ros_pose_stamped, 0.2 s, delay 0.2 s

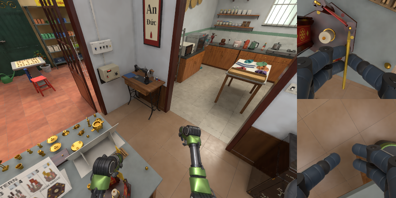R 594 -339 1028, 2 -14 -99, -97 -23 1, 16, tips 0 -17 145, 12 16 147, -12 16 147. L 428 152 1061, 3 13 -99, 84 -54 -5, 0, tips 0 8 145, 12 -7 146, -12 -8 146. Base. Head -6 38. Camera 119 -10 1841, 78 -9 -61, -11 -99 0
right_pose: {position: {x: 0.5938, y: -0.3391, z: 1.0278}, orientation: {x: 0.782, y: -0.619, z: 0.053, w: 0.047}}
right_gripper: {position: 0.0157}
right_thumb: {thumb_x: 0.0000, thumb_y: -0.0171, thumb_z: 0.1455}
right_index: {index_x: 0.0115, index_y: 0.0159, index_z: 0.1465}
right_middle: {middle_x: -0.0115, middle_y: 0.0155, middle_z: 0.1466}
left_pose: {position: {x: 0.4281, y: 0.1525, z: 1.0612}, orientation: {x: -0.878, y: -0.474, z: -0.046, w: 0.051}}
left_gripper: {position: 0.0000}
left_thumb: {thumb_x: 0.0000, thumb_y: 0.0082, thumb_z: 0.1445}
left_index: {index_x: 0.0115, index_y: -0.0074, index_z: 0.1459}
left_middle: {middle_x: -0.0115, middle_y: -0.0076, middle_z: 0.1459}
base: {forward: 0.0000, left: 0.0000, turn_left: 0.000}
head: {pan: -0.110, tilt: 0.660}

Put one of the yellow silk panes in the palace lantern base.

right_pose: {position: {x: 0.5937, y: -0.3391, z: 1.0278}, orientation: {x: 0.782, y: -0.619, z: 0.053, w: 0.047}}
right_gripper: {position: 0.0158}
right_thumb: {thumb_x: 0.0000, thumb_y: -0.0171, thumb_z: 0.1454}
right_index: {index_x: 0.0115, index_y: 0.0161, index_z: 0.1466}
right_middle: {middle_x: -0.0115, middle_y: 0.0156, middle_z: 0.1465}
left_pose: {position: {x: 0.4284, y: 0.1521, z: 1.0464}, orientation: {x: -0.878, y: -0.474, z: -0.046, w: 0.051}}
left_thumb: {thumb_x: 0.0000, thumb_y: -0.0055, thumb_z: 0.1380}
left_index: {index_x: 0.0115, index_y: 0.0034, index_z: 0.1406}
left_middle: {middle_x: -0.0115, middle_y: 0.0044, middle_z: 0.1400}
